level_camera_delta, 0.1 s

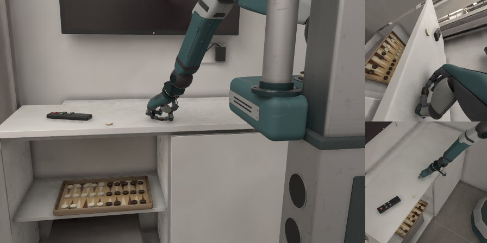R -77 363 1352, 17 86 48, -94 -1 35, 13, tips 17 25 105, 18 64 106, 6 44 72. Camera 1091, 0 26 96, 100 -1 0

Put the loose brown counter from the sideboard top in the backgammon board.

R501502499500500500496t500502500i500496500m500500497
